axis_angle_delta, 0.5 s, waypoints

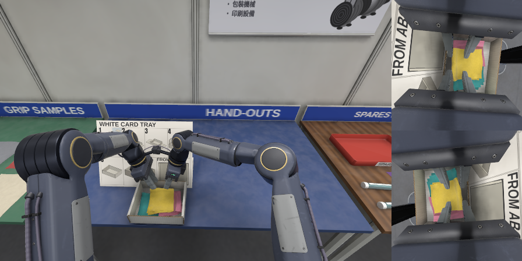R 531 118 882, -11 34 -93, 99 1 -11, 26. L 530 175 880, -11 -34 -93, -99 0 11, 26. Base. Camera 61 1 1512, 79 0 -61, 0 -100 0

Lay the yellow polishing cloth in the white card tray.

right position: -0.5 -0.2 2.3; rotation: -0.02 -1.00 -0.01 3.1; gripper: 3.5
left position: -0.5 0.1 2.4; rotation: -0.02 -1.00 0.01 3.3; gripper: 3.5
